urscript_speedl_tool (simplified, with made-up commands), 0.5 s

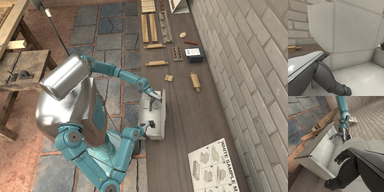R -24 1122 458, 44 89 -13, 30 -1 96, 66, tips 15 7 125, 21 87 125, 4 87 125. L 27 1201 667, 1 68 -73, -99 12 9, 86, tips 20 4 124, 21 -97 125, 4 -97 125. Base. Camera 2058, -5 83 55, 100 6 0

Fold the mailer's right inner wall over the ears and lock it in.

right: speedl(in_tool([0.018, 0.055, -0.012, 0.17, 0.47, 0.48]), a=5)
right: rq_move(80)
right: set_thumb([0.000, 0.000, 0.000])
right: set_index([0.000, 0.000, 0.000])
right: set_middle([0.000, 0.000, 0.000])
left: speedl(in_tool([0.000, 0.000, 0.000, 0.00, 0.00, 0.00]), a=5)
left: rq_move(66)
left: set_thumb([0.001, -0.004, 0.000])
left: set_index([0.000, 0.000, 0.000])
left: set_middle([0.000, 0.000, 0.000])
set_base([0.000, 0.000, 0.000])
